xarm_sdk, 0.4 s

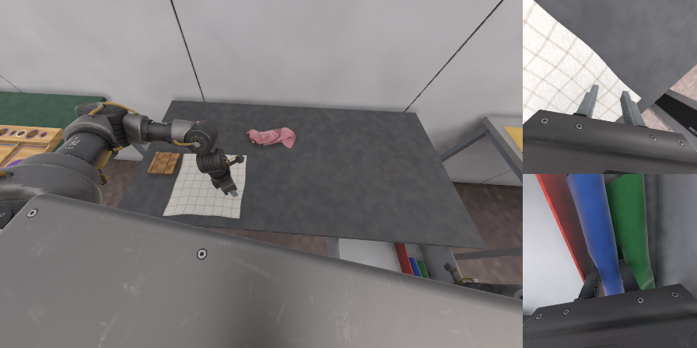R 197 -648 658, -1 11 -99, 14 -98 -11, 32. L 386 191 872, 2 -17 -99, -78 -61 9, 40. Base. Head 12 60. Camera 116 12 1524, 49 11 -87, 21 -98 0
right.set_servo_cartesian([196.6, -647.8, 658.1, -173.9, -0.1, 7.9])
right.set_gripper_position(249)
left.set_servo_cartesian([386.5, 190.7, 871.9, 174.8, -8.4, -51.2])
left.set_gripper_position(312)
base.move(0.0, 0.0, 0.0)
head.move(12.0, 60.0)

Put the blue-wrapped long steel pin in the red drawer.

right.set_servo_cartesian([196.9, -647.9, 654.4, -173.9, -0.2, 7.9])
right.set_gripper_position(172)
left.set_servo_cartesian([386.2, 191.6, 871.9, 174.8, -8.4, -51.2])
